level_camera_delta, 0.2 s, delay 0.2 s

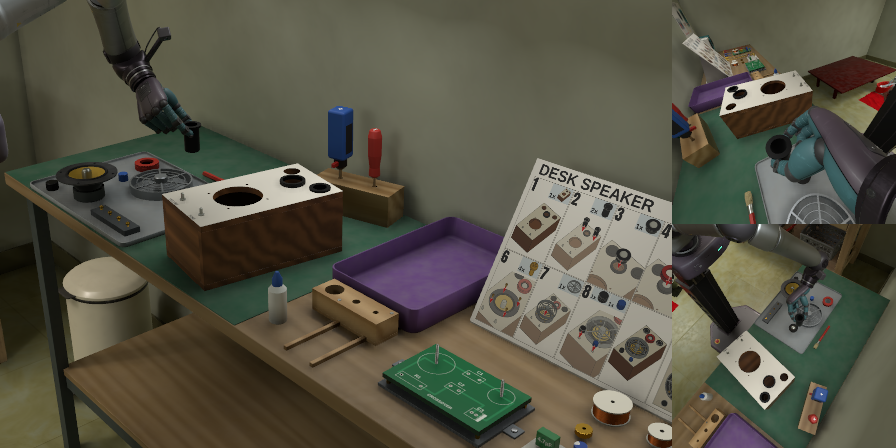R -305 644 1820, 68 73 0, 1 0 -100, 17, tips 15 24 124, 15 65 125, 7 46 63, -10 42 56, -22 42 51. Base. Camera 821, 0 43 90, 100 -1 0

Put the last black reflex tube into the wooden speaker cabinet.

R596483448500526500485t501519495i502482494m500499501r500500500l500500500 B500500500
